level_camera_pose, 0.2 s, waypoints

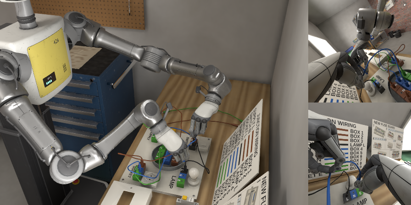R 89 834 863, 31 94 16, 53 -4 -85, 0, tips 17 40 133, 17 61 135, 7 48 68, -11 47 60. L 137 792 929, -20 94 -29, 51 35 79, 0, tips 19 -47 123, 20 -58 125, 7 -48 68, -11 -46 60. Base. Camera 966, -2 56 83, 100 3 0
R522709466531594516553496415000t500500500i500500500m500500500r500500500 L534698482480594471551535579000t500500500i500500500m500500500r500500500 B500500500

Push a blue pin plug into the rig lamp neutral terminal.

R522715466533594510539496408000t503534483i508465480 L535704482481594471551535579000t502483491i502516490
